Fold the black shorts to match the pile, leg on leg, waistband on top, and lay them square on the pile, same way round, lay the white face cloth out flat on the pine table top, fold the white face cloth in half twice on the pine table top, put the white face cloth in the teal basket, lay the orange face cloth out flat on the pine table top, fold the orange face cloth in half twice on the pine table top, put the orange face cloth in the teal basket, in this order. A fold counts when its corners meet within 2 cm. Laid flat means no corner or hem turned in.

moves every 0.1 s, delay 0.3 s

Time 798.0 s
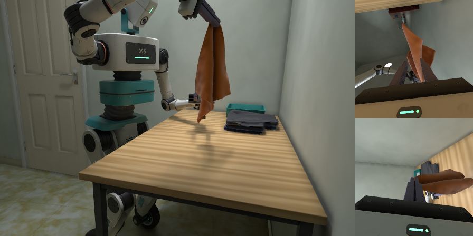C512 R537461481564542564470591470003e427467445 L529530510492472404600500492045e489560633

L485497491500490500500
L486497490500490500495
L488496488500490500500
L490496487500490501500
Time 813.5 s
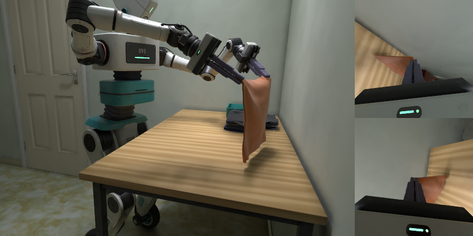C512 R551511437577553465451585522003e427463446 L591512490534554422521416451003e548509606

R486511510 L486511510
R486512510 L487512509502500501500
R487513510501500502500 L487513509
R487514509e496500499 L487513509502500501500
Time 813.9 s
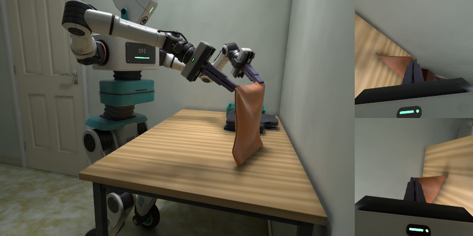C512 R546517441576555465450583523003e425465445 L586517494533555423522416450003e548512611

R488514510501500502500 L488514509
R488514509 L488515509
R488515508501501502500 L488515509502501500500
R488515508 L488514509502500501500
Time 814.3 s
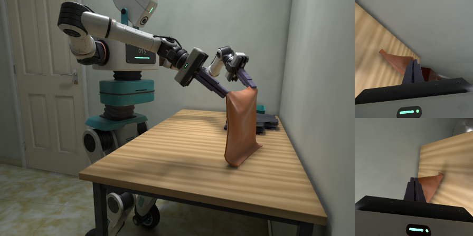C512 R541523445575557466448582524003e422466443 L580523498533557424523418448003e547515616

R488514509501500502500 L488514509502500501500
R488515509 L488515508502500501500
R488515509501500502500 L488515508502500501500
R488515508501500502500 L489516509e497501511
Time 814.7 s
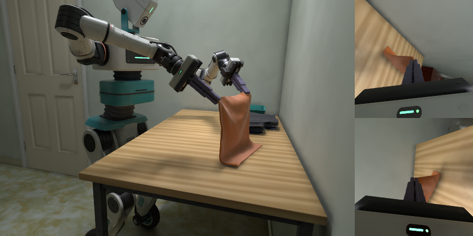C512 R535529449573559466447581525003e420469443 L575529502532558426523419446003e545518621

R489515508501500502500 L489515509502500501500
R489515509501500502500 L488515508502501501500
R488515509501500502500 L488515508502501501500
R488515508501500502500 L488515508502500501500
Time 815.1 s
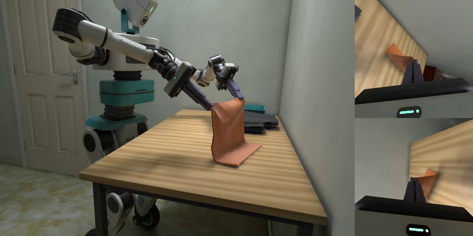C512 R530536452572561467445579526003e419471442 L570536506532560427524420445003e544519625

R489515508501500502500 L488515508502500501500
R488516508501500502500 L489516508502500501500
R488515508501500502500 L489515509502500500500
R489515509501500502500e500504499 L488515509502500501500
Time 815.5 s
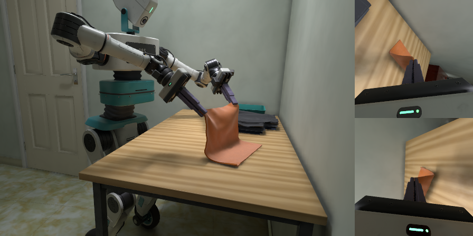C512 R525542456570563467443578527003e418474441 L565542509531563428525422443003e542521629

R489516508501500502500e503504501 L489515508502500501500
R489516509501500502500 L489516508502500501500
R489515509501500502500 L488516508502500501500
R488515508501500502500 L489515508502500501500
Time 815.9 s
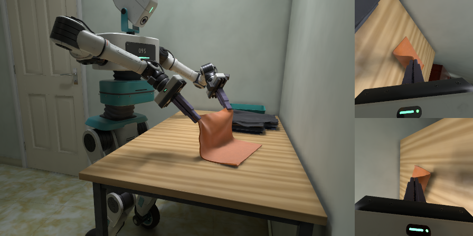C512 R520549460569565468441576527003e417477440 L560549513530565430526424441003e540523633

R488515508501500502500 L489515508503500501500
R489516508501500502500 L489515508
R489516508501500502500 L489516508502500501500
R489516508501500503500 L489516508502500501500
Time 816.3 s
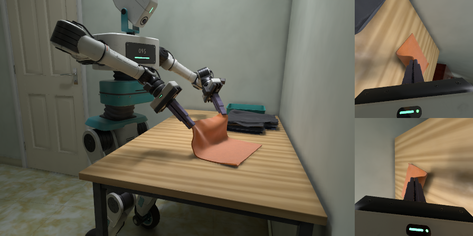C512 R515556464567567469439574528003e418480440 L555556517529567432527426439003e538525636

R489516508 L489516508503500501500
R489516509501500502500 L489516508e497500506
R489515508501500502500 L489515508502500501500
R488515508501500503500 L488515509503500501500
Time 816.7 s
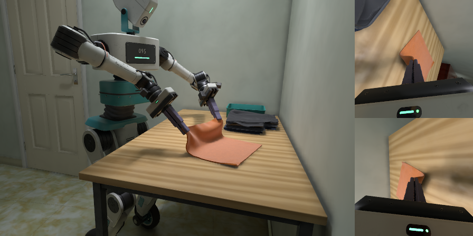C512 R511563467565570470437572529003e418484440 L550563520528569434528428436003e535527639

R488515509e504505501 L488515510503500501500
R487514509501500502500 L487514509502500501500
R487513509501500502500 L487514509502500501500
R487513510501500502500 L487513510502500501500
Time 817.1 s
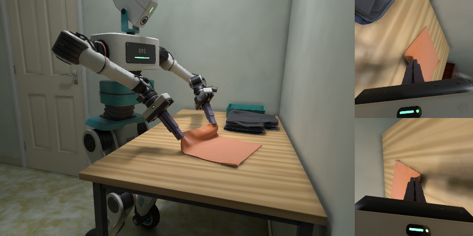C512 R506569471563572471434569530003e418488440 L545569524528572437529431434003e534528641

R486512510501500502500 L487512510502501501500
R487510509501500502500 L488510509
R489508508 L489508508501500501500
R492506506500500501500 L492506506
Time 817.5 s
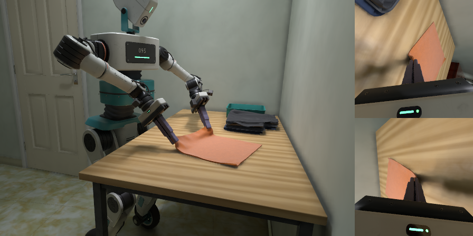C512 R500575475561574472433567531003e419491440 L539575528527574438529433432003e531529644

R495504504 L495504504501500500500
R498502502501500501500 L497503502501500500500
hold
hold
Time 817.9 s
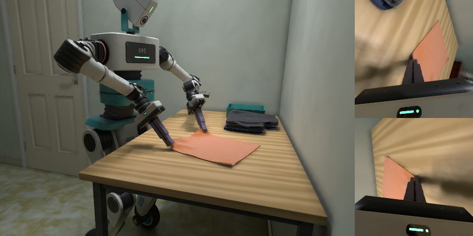C512 R496578478560575472432566531003e419494440 L535578531526575439530434431003e529530647

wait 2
R500500500500500500515 L500499500500500500515
hold
R499501500
hold
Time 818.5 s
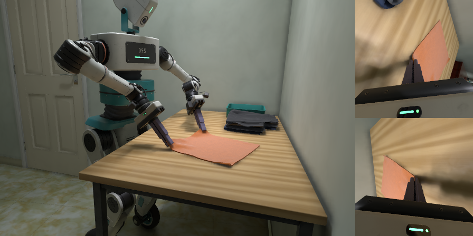C512 R496579479559576473431565532003e419494440 L535579532526575439530434431003e529530647

R500500500
hold
R502499499500500500517 L501499499500500500517
R503497499 L502497497
R505495498 L502496495
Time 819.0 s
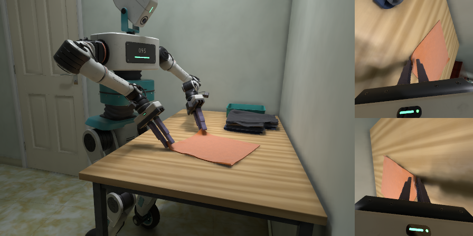C512 R495579479559576473431565532018e419494440 L535579532526575439530434431018e529530647

R506494498 L502495494
R505495498 L502496495
R503497498 L502497497
R500499500 L500498500501500500500
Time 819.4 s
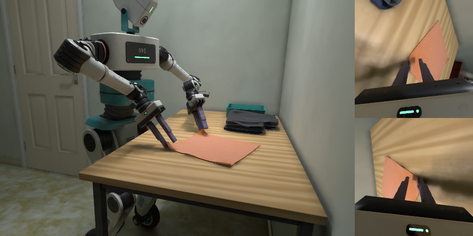C512 R497578478559576473431565532035e419493440 L535577530526575439530434431035e529530646

R495500502500500501500 L498499505502500501500
R490500504501500503500 L495500510502500501500
R486499506501500504500e498496499 L494500514503500501500
R485499507502500504500e498494499 L493500515504500502500
